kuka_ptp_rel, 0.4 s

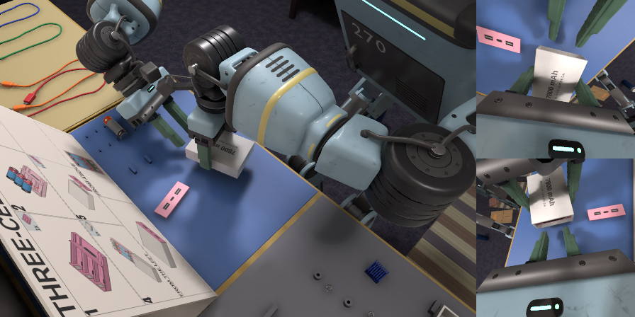R joints 114 36 -90 79 -50 76 -84, 533 -108 47, -34 62 -71, 87 49 1, 30. L joints 119 5 -87 85 87 -92 19, 498 -43 51, 0 0 -100, -87 -50 0, 74. Torso joints 332. Camera 731 326 595, -37 -48 -80, -82 57 4

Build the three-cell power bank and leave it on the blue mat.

R: PTP_REL {A1 0.06, A2 -0.05, A3 0.00, A4 -0.09, A5 0.02, A6 0.11, A7 0.02}
R: GRIP(69.6)
L: PTP_REL {A1 -0.42, A2 2.83, A3 0.75, A4 4.61, A5 -1.75, A6 2.52, A7 1.67}
L: GRIP(66.1)
